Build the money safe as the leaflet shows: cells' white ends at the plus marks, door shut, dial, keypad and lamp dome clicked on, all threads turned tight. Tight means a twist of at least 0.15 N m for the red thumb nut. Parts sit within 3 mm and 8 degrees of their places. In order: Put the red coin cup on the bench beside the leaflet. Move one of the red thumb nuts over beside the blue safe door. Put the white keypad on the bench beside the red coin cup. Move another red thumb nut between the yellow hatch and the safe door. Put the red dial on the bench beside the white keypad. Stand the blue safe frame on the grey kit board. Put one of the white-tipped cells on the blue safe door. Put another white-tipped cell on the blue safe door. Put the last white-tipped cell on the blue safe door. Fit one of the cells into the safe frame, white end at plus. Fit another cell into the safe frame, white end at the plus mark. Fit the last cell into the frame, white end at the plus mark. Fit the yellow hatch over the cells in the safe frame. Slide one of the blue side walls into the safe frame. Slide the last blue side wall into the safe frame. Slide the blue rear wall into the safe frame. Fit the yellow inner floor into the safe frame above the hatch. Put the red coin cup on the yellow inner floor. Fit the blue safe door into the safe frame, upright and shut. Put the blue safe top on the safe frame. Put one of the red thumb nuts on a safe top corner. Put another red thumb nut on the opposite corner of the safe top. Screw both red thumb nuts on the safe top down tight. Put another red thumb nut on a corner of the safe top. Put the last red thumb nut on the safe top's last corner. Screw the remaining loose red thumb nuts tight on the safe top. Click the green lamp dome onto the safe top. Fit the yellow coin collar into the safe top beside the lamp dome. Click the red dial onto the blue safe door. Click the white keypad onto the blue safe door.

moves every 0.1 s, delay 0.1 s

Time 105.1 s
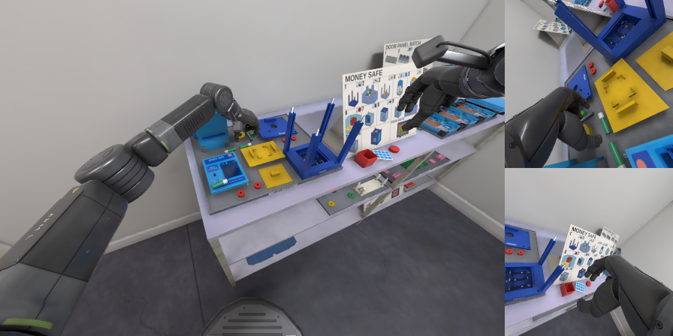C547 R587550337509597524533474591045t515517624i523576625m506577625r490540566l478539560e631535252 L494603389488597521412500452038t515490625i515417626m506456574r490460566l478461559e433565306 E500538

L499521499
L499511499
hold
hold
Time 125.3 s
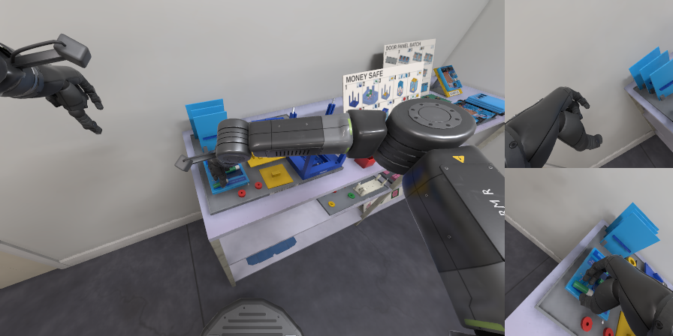C547 R476604334501600492450507587024t515527624i524566626m506567625r490540566l479539560e566543306 L414550337492597525532526409039t515490625i515416626m506456574r490460566l478461560e371549262 E500538

hold
Rt500502500i500496499m500498500
Rt500504500i500494499m500496500
Rt500504500i500495500m500495500
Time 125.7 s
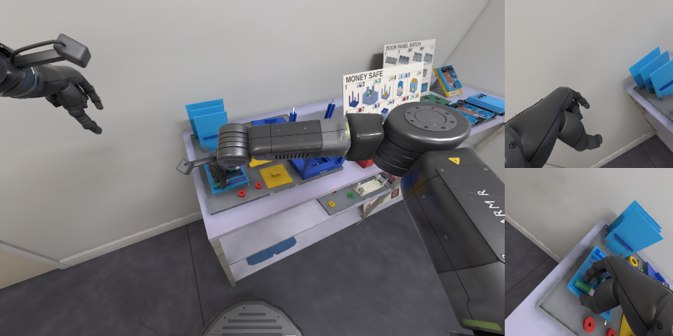C546 R476605335501600492450507587022t515528624i524564625m506566625r490540566l479539560e566543306 L414550337492597525532526409039t515490625i515416626m506456574r490460566l478461560e371549262 E500538

Rt500504500i500496500m500495500
Rt500503500i500496500m500495500
Rt500503500i500495500m500495500
Rt499504500i500496500m500495500
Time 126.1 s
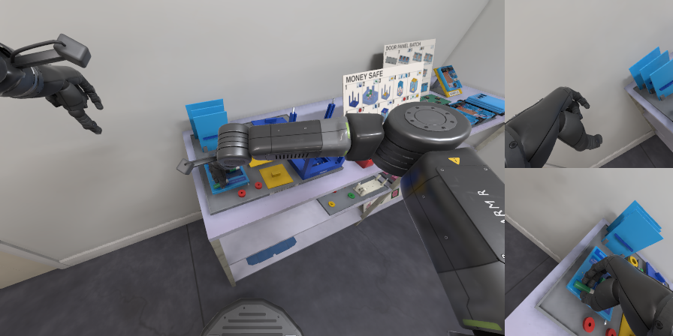C546 R476605335501600492450507587012t515532624i524558625m506559625r490540566l479539560e566543306 L414550337492597525532526409039t515490625i515416626m506456574r490460566l478461560e371549262 E500538

Rt500501500i500500499m500499500
Rt500505498i499499499m500499499r500500499l500500499
Rt501510497i499497499m500497498r500500497l500500497
Rl501500497
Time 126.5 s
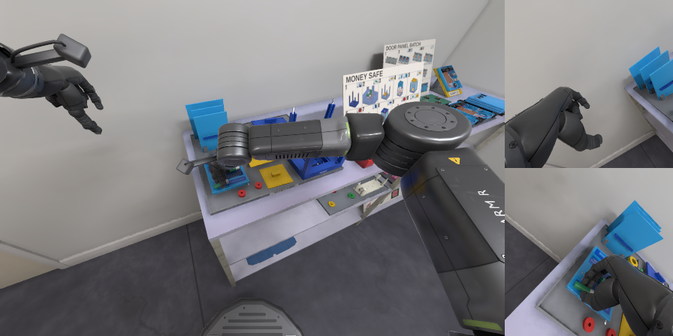C546 R476605335501600492450507587010t515533624i523558625m507558625r490540566l479539559e566543306 L414550337492597525532526409039t515490625i515416626m506456574r490460566l478461560e371549262 E500538

Ri499495499m499495498r500500497
R501498499r500500497l501501497
R501496499
R501491499r500500497l500500498
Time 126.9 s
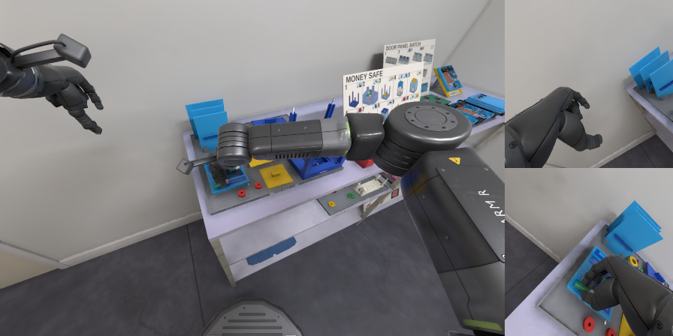C546 R476605335501600492450507587009t515534624i523557626m506558625r490540562l479540555e566543306 L414550337492597525532526409039t515490625i515416626m506456574r490460566l478461560e371549262 E500538

R501481499m500496498r500500497l500500498
R500471499e502482497
R500467499r500501497l500501498
R501469499
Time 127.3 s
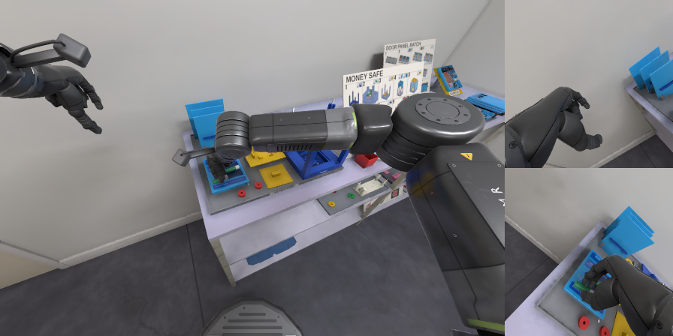C547 R476596335501600492450507587008t515534624i523557626m506557625r490540558l479540553e567538305 L414550337492597525532526409039t515490625i515416626m506456574r490460566l478461560e371549262 E500538

R501479499
R501488500r500501499l500501499
R501495499
hold
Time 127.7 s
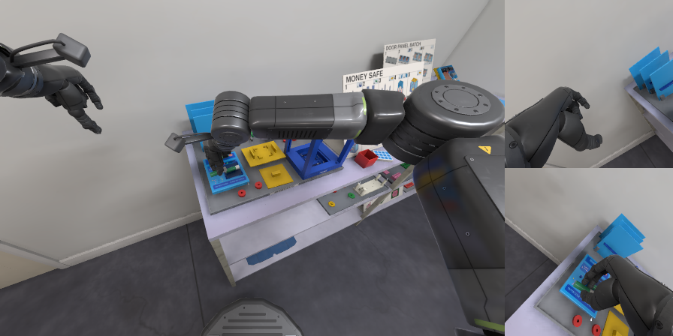C547 R476590335501600492450507587008t515534624i523557626m506557625r490541557l478541552e567535305 L414550337492597525532526409039t515490625i515416626m506456574r490460566l478461560e371549262 E500538

Rt500508498m500497499r499501499
hold
hold
R522499482503501502500
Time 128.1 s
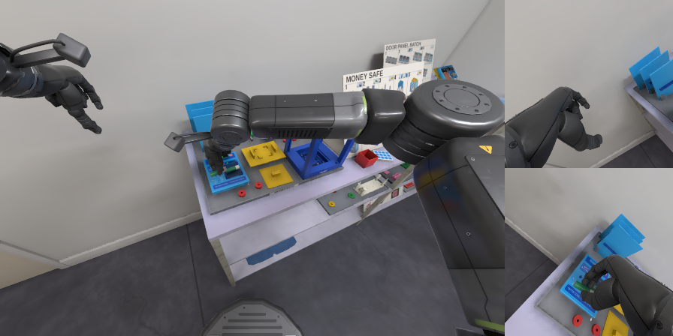C547 R476590334501600492450507587008t515534624i523557625m506557625r490542556l478542551e567535305 L414550337492597525532526409039t515490625i515416626m506456574r490460566l478461560e371549262 E500538

R543499466506502503500t500509497i500495498m500495498r500501500
R561499462508502504500e565497482
R565499470508502504500e565499476
R566500482508503504500e567504470
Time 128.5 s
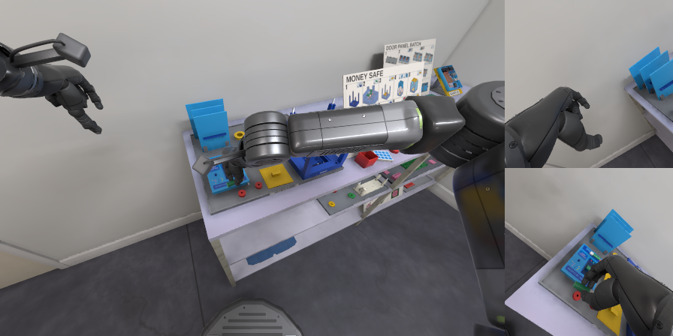C547 R492590324497600501452498588008t515534624i524556625m506557625r490543556l478542551e582534301 L414549337492597525532526409039t515490625i515416626m506456574r490460566l478461560e371549262 E500538

R567500490508503503500
R569500497508503503500
R570499501508503504500
R570500507508503504500e561518437
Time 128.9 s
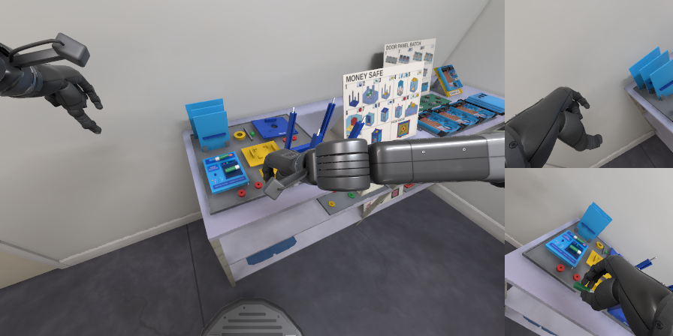C547 R518590321492599512456485589001t515538623i523554624m506555624r490543556l478542551e608538287 L413549337492597525532526409039t515490625i515416626m506456574r490460566l478461560e371549262 E500538

R569500512509503504500t501502500
R565500517509503503500t500494503i501502502m500501502r500497510l501498508
R561501520508502503500t500497503i501500502m500498502
R558501529507502503500t500500502i500498501
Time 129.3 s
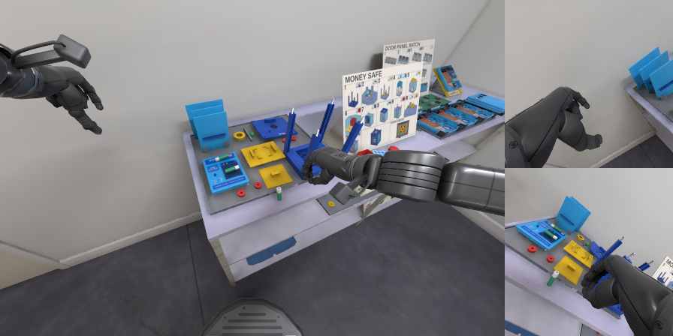C546 R543591327487596524461473588000t515539623i524554625m506553625r490541561l479540555e629546262 L413550337492597525532526409039t515490625i515416626m506456574r490460566l478461560e371549262 E500538

R557501537507503503500t500504500i500496500m500497500
R544502535506502503500t500502499i499498499
R523501520t500506498i499496499m500497499r500500499
Rt501510497i499495498m500495498r500500497l500500497
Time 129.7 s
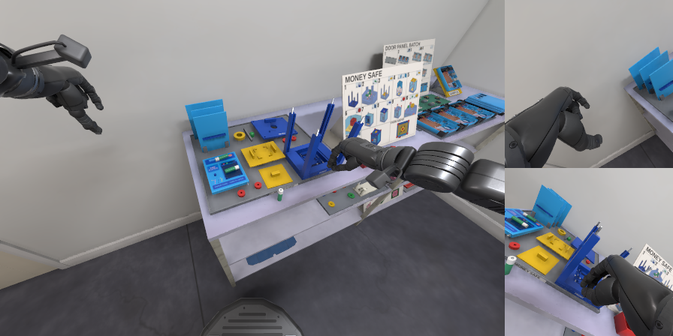C546 R562592340484593532464464586000t515540624i524551625m506551625r490540566l479539559e634550248 L413550338491597525532526409039t515490625i515416626m506456574r490460566l478461560e370549262 E500538

Rt501507498i499496499m500497498
Rt500503499i500498499m500498499r500500497
R500499499r500500497l500500498
Rr500501498l500501498
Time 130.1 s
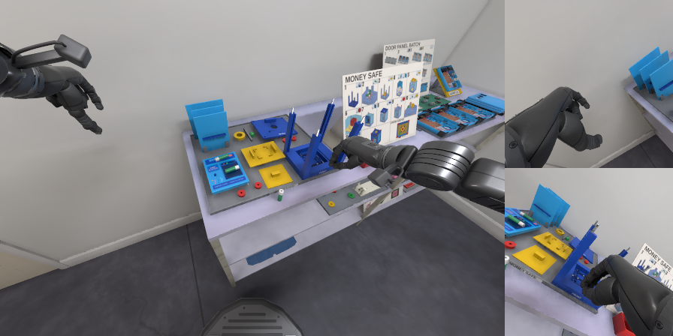C546 R563592341484593532464464586000t515541624i524550625m507550625r490540563l479540556e635550248 L413550338491597525532526409039t515490625i515416626m506456574r490460566l478461560e371549262 E500538

hold
Rr500501499
hold
R504499504
R508499509501501500500
R510499511
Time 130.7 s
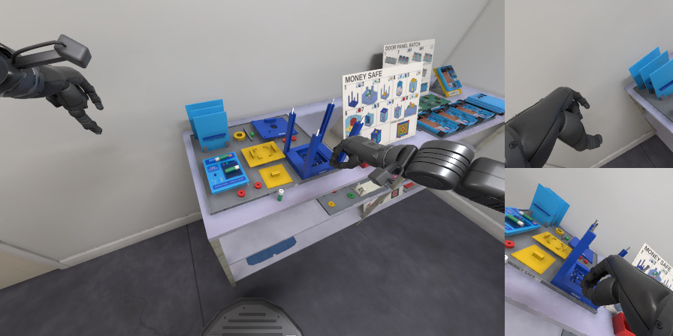C546 R564592342484593532464464586000t515541624i524550625m507550625r490541560l478541554e635550248 L413550338491597525532526409039t515490625i515416626m506456574r490460566l478461560e371549262 E500538

R507499508
R504499504501500500500
hold
hold
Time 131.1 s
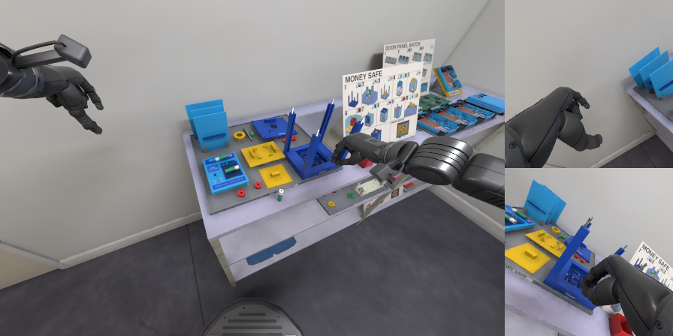C546 R566592345484593534465463586000t515541624i524550625m507550625r490541560l478541554e634550249 L413550337491597525532526409039t515490625i515416626m506456574r490460566l478461560e371549262 E500538

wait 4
R499499499
hold
hold
hold
R496499494509499498500i499499500m499499499l501500501
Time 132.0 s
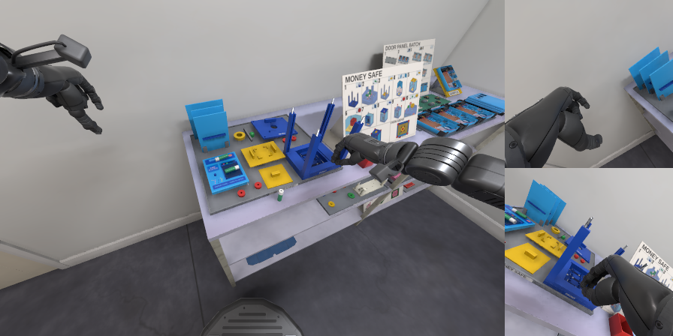C546 R566592345484593534465463586000t515541624i524550625m507550625r490541560l478541554e634550249 L413550337491597525532526409039t515490625i515416626m506456574r490460566l478461560e371549262 E500538

R492500488518498496500t500501500i500501500m500501500r500500502
R489501484523497494500t500499500i500503500m500503500l500499504e504518483
R488501484524497494500t500494500i501509500m500508500r500500502l500499504e503520485
R489501485524496494500i500507500r500500502l500499503e502519486
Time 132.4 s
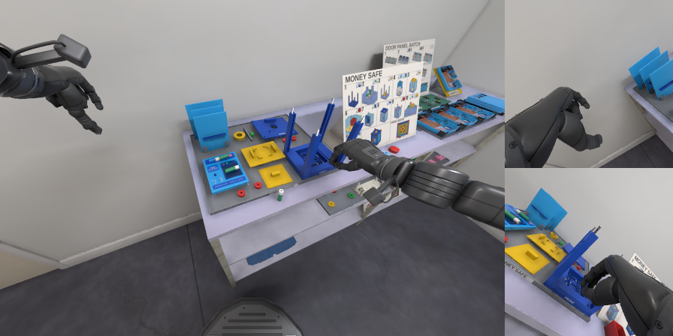C546 R563592342488584553460447575000t515541624i524552625m506552625r490541562l479540557e636554245 L413550337491597525532526409039t515490625i515416626m506456574r490460566l478461560e371549262 E500538

R489501486524496495500t500498500i499502500m500502500r500500502
R489501486524496494500t500496500i499503500m500504500r500500502
R488501486526496494500r500500502l500500501
R487502485527496493500t500497500m500503500
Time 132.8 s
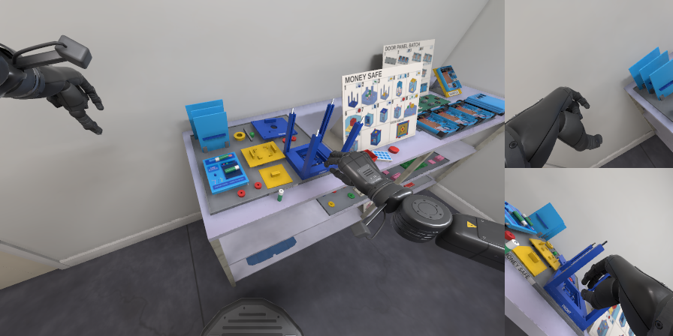C546 R558592337491560579451428549010t515534624i523559625m506559625r490541565l478539559e636562240 L413550338491597525532526409039t515490625i515416626m506456574r490460566l478461560e371549262 E500538

R486504484528495492500t500497500i500503500m500503500
R484505483530493490500t500497500i500503500
R483506482530492488500t500496500i500504500m500504500
R482508482528491487500
